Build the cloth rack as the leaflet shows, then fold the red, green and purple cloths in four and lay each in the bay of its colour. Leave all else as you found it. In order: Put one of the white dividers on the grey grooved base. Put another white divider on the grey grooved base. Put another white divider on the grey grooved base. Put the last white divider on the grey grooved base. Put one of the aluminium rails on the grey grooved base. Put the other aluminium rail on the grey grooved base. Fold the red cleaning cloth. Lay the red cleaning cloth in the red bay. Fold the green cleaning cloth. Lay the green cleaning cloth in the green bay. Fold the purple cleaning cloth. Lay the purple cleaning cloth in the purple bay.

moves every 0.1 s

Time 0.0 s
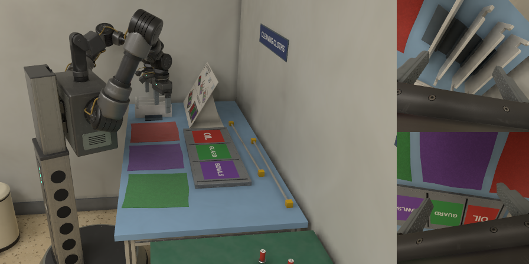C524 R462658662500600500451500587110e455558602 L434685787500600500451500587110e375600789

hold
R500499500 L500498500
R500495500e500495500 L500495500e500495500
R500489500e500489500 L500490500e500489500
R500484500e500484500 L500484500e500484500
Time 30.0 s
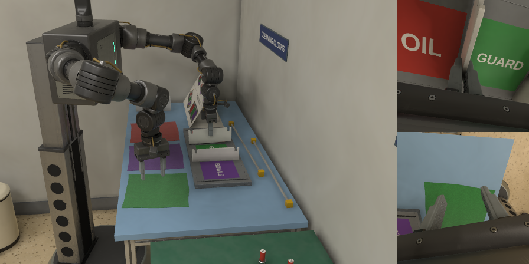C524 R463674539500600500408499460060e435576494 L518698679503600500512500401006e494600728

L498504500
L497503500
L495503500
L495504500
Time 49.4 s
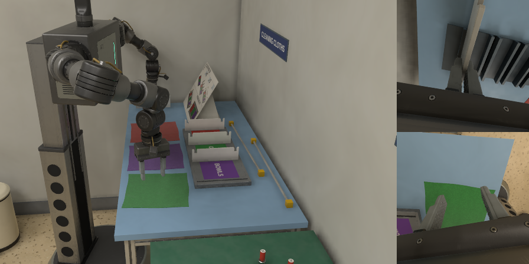C524 R463674539499600500408499460060e435576494 L434701810499600500512500401006e389592798

L500469500
L501470496500499500500
L509479478500495500500e495499499
L519489459499491500500e507505501
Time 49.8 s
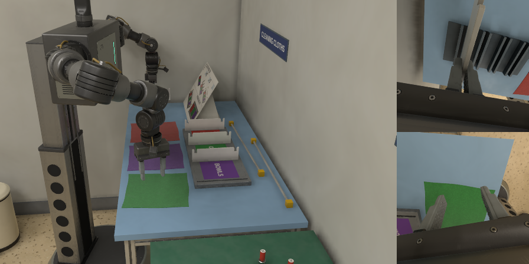C524 R463674539500600500408500460060e435576494 L435690806499600500515500401006e384590798

L525494448499489500500e518505503
L525494446499489500500e525501504
L524494446500489500500e532500504
L524494446500488500500e539498504
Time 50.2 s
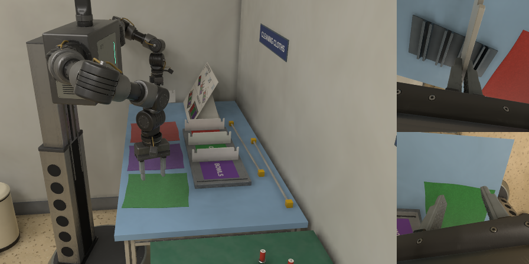C524 R463674539499600500408499460060e435576494 L445687785499600500530500405006e394591799

L525494447499488500500e547497502
L524495447499488501500e553496500
L525495446499488501500
L525494446499488500500
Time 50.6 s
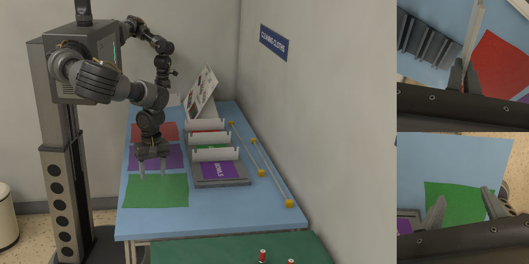C524 R463674539500600500408499460060e435576494 L455685763499600499546500411006e415589799

L524494446499488500500
L523494447499488500500
L524494447500488500500
L525494447500488500500
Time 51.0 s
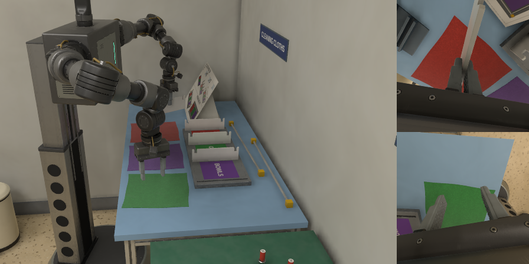C524 R463674539500600500408499460060e435576494 L464683741499600499560500420006e443587791

L525494446499488500500e566492461
L524494446499488500500e562492458
L524493447500488500500
L523494447500488501500
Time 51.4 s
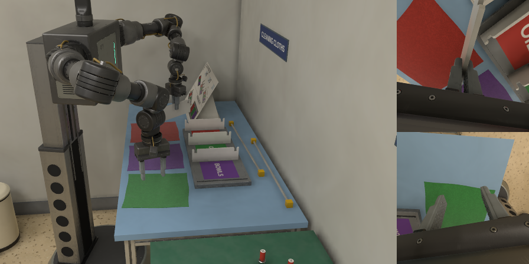C524 R463674539500600500408499460060e435576494 L475681718499600499573500431006e469584773

L524494447500488500500
L523495450499489500500
L514496468499493500500
L504498488
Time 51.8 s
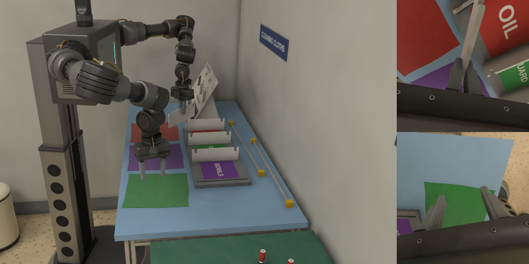C524 R463675538499600500408499460060e435576494 L483679699499600499582500443006e484583755

hold
L499500502
hold
hold
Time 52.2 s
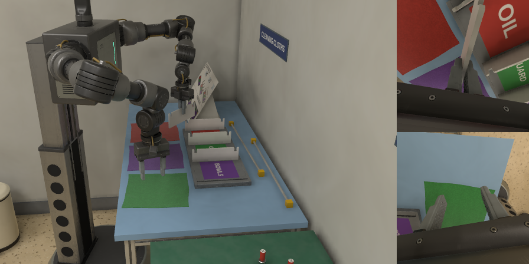C524 R463674539500600500408499460060e435576494 L483679699499600498582499443006e484583755

hold
L500499499
hold
hold
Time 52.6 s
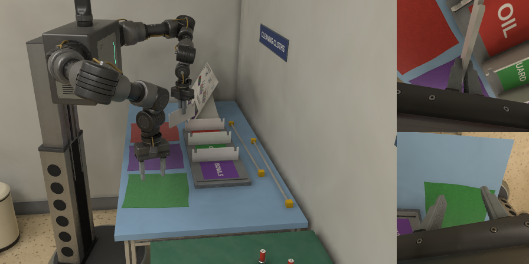C524 R463674539500600500408499460060e435576494 L483679699499600498582500443006e484583754

hold
hold
hold
B500500494
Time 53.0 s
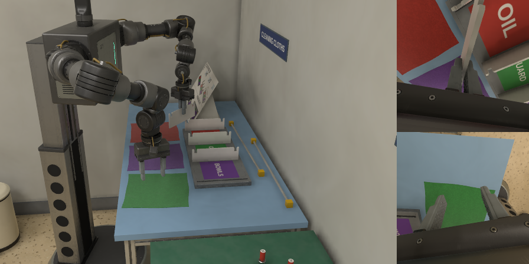C524 R463674539499600500408499460060e435576494 L483679699499600498582500443006e484583754

B500500485
B500500473
L500499498 B500500463
R499500498 B500500452
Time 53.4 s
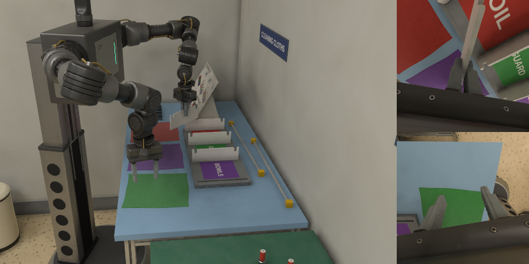C524 R456674533499600500406499467060e424576491 L487679691499600498578499437006e491583747

B500500444
R498500499 B500500436
B500500430
B500500425
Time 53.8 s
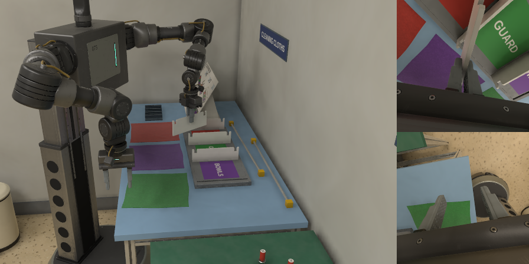C524 R434674520499600500401499485060e395576484 L494679670499600498565500424006e509583724

L500499499 B500500422
B500500420
B500500420
B500500422
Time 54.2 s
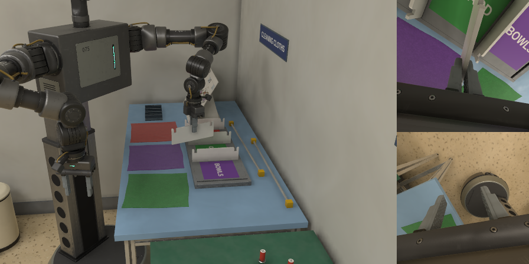C524 R404674510499600500400499508060e357576485 L497679641498600499545500411006e524583690

B500500424
B500500429
B500500435
L500500501 B500500443
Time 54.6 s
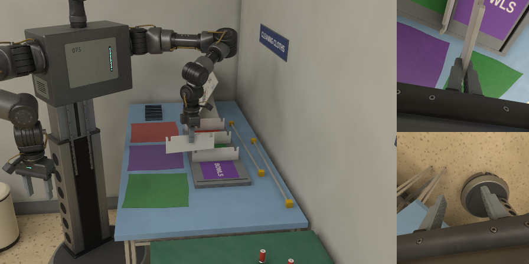C524 R374674508500600500404500529060e324576493 L494679616498600499525500403006e531583658

B500500452
B500500461
B500500471
R501500500 B500500481
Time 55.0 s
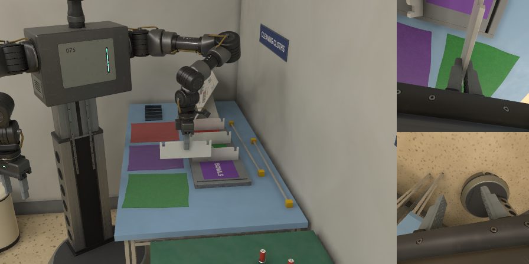C524 R358674509500600500409500541060e306576501 L490679602498600499513500401006e532583639

R502500500 L501500501
L501500502
hold
hold
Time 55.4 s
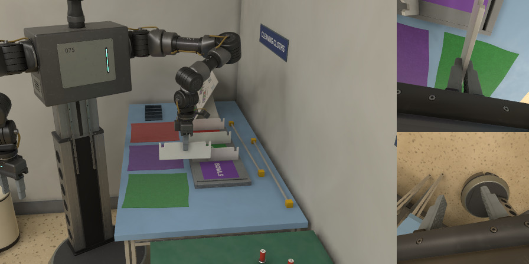C524 R357674509500600500409500542060e304576501 L490679601498600499512500401006e532583637

hold
hold
L518507497500500499500
L538515494
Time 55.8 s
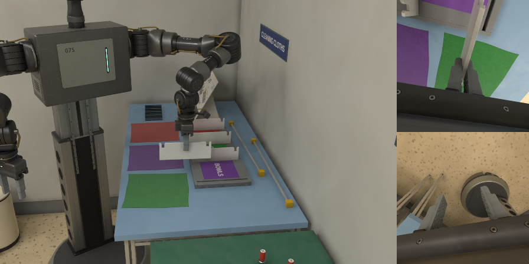C524 R356675509500600500409500542060e304576501 L492680600499600499511500401006e532584638

L548520494500499498500
L549519494
L548519493500499497500
L547518492
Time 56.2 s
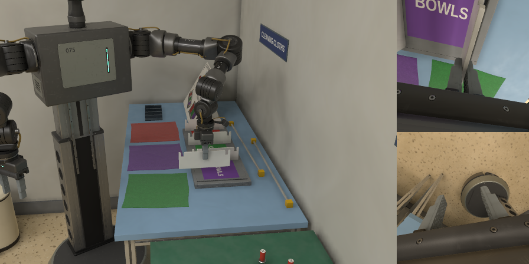C524 R357674510499600500409499542060e304576501 L512688597500600500513500401006e534588645

L546518493500500497500e500506500
L544517494500500497500e499505496
L529511496
hold
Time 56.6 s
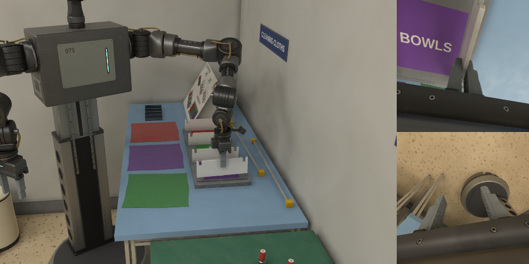C524 R357674509500600500409500542060e304576501 L528695595503600500513500401006e533590644

L500500500
hold
hold
hold
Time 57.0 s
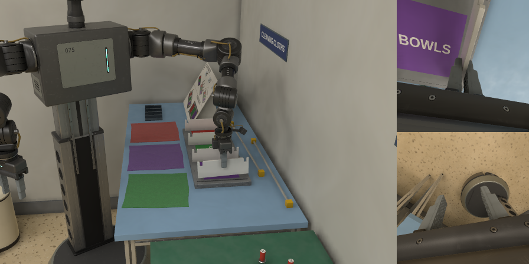C524 R357675509500600500409500542060e304576501 L528695595504600500513500401006e533590644

hold
L500502499
L499504498
L499505498
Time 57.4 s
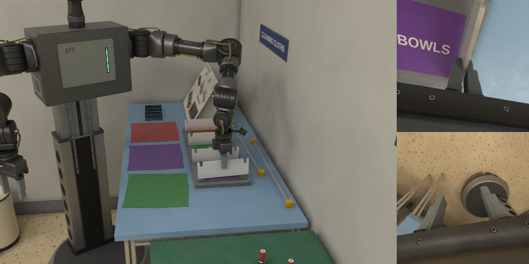C524 R357674510500600500409499542060e304576501 L528696594503600500513500401006e533591644

L499504498
L500504499
L500505500
L500505500
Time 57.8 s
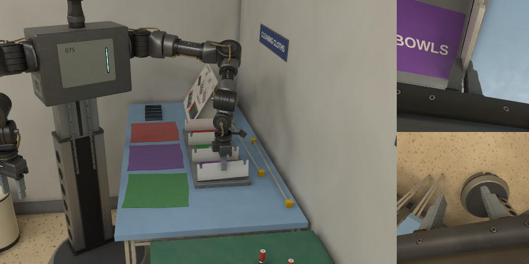C524 R357674509500600500409499542060e304576501 L528698594504600500513500401006e533592643

L499505500
L498504500
L497503500
L496502499
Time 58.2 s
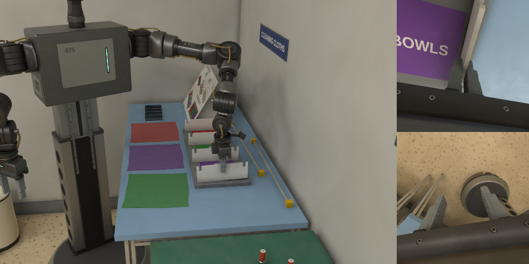C524 R357674509500600500409499542060e304576501 L528699594504600500513500401006e533594642

L496502499500500501500
L497503500500501502500
L498504500500501503500
L499505500500500503500
